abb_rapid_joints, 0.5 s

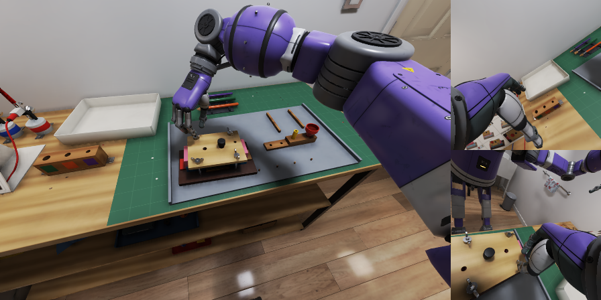R joints 122 20 -90 63 129 -89 -85, 532 -26 131, -1 1 -100, -62 79 1, 21, tips 15 29 125, 21 65 126, 4 65 125, -13 65 122. L joints 140 75 -71 106 87 -94 30, 477 353 328, 0 0 -100, -100 0 0, 96, tips 15 12 123, 21 -106 124, 4 -106 125, -13 -107 122. Torso joints 382. Base. Head -14 48. Camera 178 -19 419, 65 -16 -74, -24 -97 0
T_ROB_R: MoveAbsJ [122.1,20.4,-89.7,62.8,128.8,-88.7,-85.4], vmax, fine, tool0;
T_ROB_R: g_MoveTo 20.6;
T_ROB_R: Set_thumb [14.7,28.9,124.8];
T_ROB_R: Set_index [21.0,64.6,125.5];
T_ROB_R: Set_middle [3.9,64.5,125.0];
T_ROB_R: Set_ring [-12.8,65.2,121.5];
T_ROB_L: MoveAbsJ [140.2,74.8,-70.8,105.7,86.6,-94.0,30.1], vmax, fine, tool0;
T_ROB_L: g_MoveTo 96.0;
T_ROB_L: Set_thumb [15.1,12.0,123.1];
T_ROB_L: Set_index [21.1,-105.7,124.2];
T_ROB_L: Set_middle [4.0,-106.2,125.3];
T_ROB_L: Set_ring [-12.5,-106.9,121.5];
Set_torso [381.8];
Set_base [0.0,0.0,0.0];
Set_head [-14.0,48.0];

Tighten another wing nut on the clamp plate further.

T_ROB_R: MoveAbsJ [121.3,9.3,-89.1,47.3,124.4,-107.5,-111.1], vmax, fine, tool0;
T_ROB_R: g_MoveTo 20.5;
T_ROB_R: Set_thumb [14.7,29.3,124.3];
T_ROB_R: Set_index [20.9,65.4,125.4];
T_ROB_R: Set_middle [3.9,65.1,125.2];
T_ROB_R: Set_ring [-12.8,65.0,121.5];
T_ROB_L: MoveAbsJ [140.1,74.8,-70.8,105.8,86.6,-94.0,30.2], vmax, fine, tool0;
Set_base [0.0,-0.1,0.0];
